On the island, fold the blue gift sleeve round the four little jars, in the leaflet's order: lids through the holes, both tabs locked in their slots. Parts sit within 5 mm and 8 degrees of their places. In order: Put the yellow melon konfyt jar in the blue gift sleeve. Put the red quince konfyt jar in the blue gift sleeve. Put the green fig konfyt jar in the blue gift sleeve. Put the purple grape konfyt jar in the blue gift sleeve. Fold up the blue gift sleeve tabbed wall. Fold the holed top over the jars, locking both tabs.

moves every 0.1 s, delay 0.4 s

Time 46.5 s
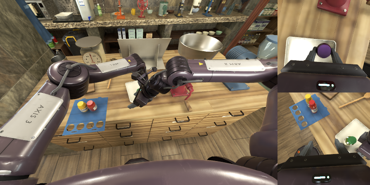C551 R487612324446582520534500594075e597542298 L517638367538592512528500404048e445552300

L479464491500505500500
L464480487500511500500
L454492485500514499500
L450499483500515499500
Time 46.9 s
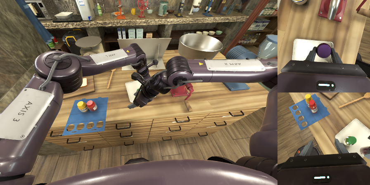C551 R487612324446582520534500594075e597542298 L516620367538592512528500404048e441539299

L450501482500514500500
L452500482499514500500e472491490
L452500482499515500500
R501500502 L452500482500515500500
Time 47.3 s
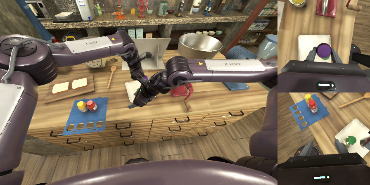C551 R487612324446582520534500594075e597542298 L500613362540591506512501401048e424534296

R505501521 L451501483500514500500
R510501541 L454501484500513500500
R512501550 L472500490500508500500
R513501551e492501506
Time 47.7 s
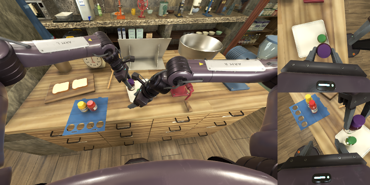C551 R487612325446582520534500594075e597542298 L479613354541591496490500401048e411530290

R513501547e490498507
R512501541e488498508
R507500527 L500498498
R503499512
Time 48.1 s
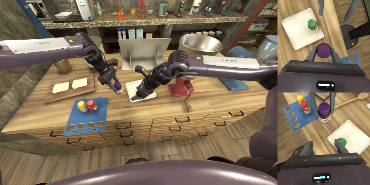C551 R492613343446582520534500594075e597543299 L464614349540591490475500403048e405528287

R500499502
R500499499
hold
hold
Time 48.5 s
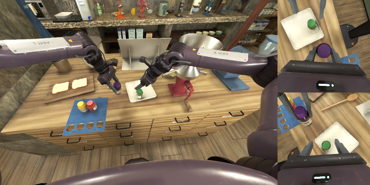C551 R496614358446582519534500594075e593543301 L464614349539591490475500403048e405528286

R500499499
hold
L500499499
hold
L500499499
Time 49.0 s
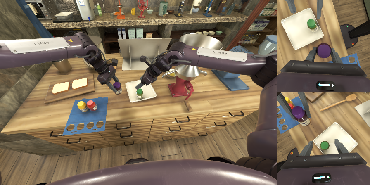C551 R496613359446582520534500594075e594543301 L464614349540591490475500403048e405528286

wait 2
R501518498
R501536498500501500500
R501543498
R501541499
R501532498e493513504
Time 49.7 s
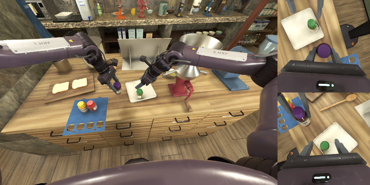C551 R496616359446582520534500594075e594544302 L464614349540591490475500403048e405528287

R501521498
R500512498
R500507498
R500503499
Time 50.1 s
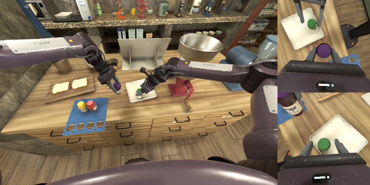C551 R496634359446582520535500594075e592552303 L464614349540591490475500403048e405528286

hold
hold
R500499499500500500460
R500499499500500500460
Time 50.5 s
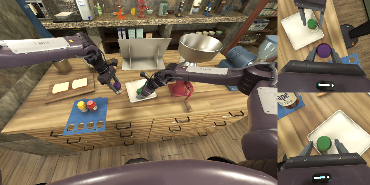C551 R496638359446582520535500594075e591554303 L464614349540591490475500403048e405528287

R500499498500500500460
hold
R500499499500500500460
R500499499500500500460
R500495499500500500490
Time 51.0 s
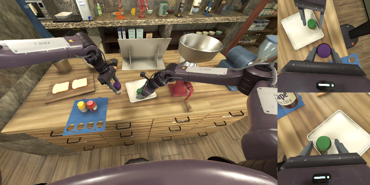C551 R496638359446582520535500594064e591554303 L464614349540591490475500403048e405528287

R500478499500500500490
R499459499500500500490
R500450497e502477497
R501452493
